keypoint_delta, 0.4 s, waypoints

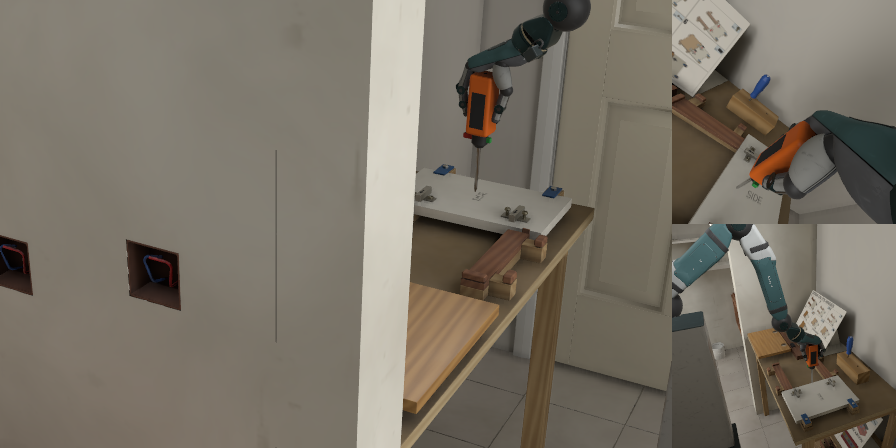R 265 603 1832, -8 100 3, -82 -8 57, 35, tips 16 17 124, 24 67 125, 7 68 125. Base. Camera 825, 1 41 91, 100 -2 0

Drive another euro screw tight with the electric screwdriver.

R561501487478498494508502485t504542485i497479493m498480491 B500500500
